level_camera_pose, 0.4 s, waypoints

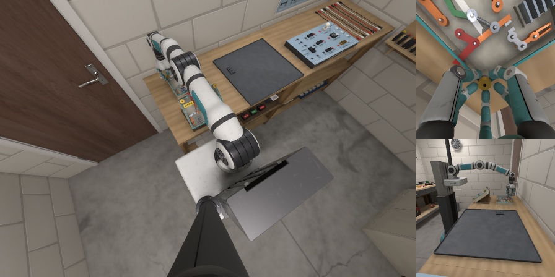R -287 764 773, 0 100 0, -88 0 -47, 34, tips 0 -26 146, 23 -8 146, 14 20 147, -15 20 146, -23 -7 147. Base. Camera 825, 0 93 36, 100 0 0
R428691443500600500412500453034t500500500i500500500m500500500r500500500l500500500 B500500500

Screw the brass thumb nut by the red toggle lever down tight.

R428691443500600500477500403026t500505500i496502500m497495500r502497500l505501500
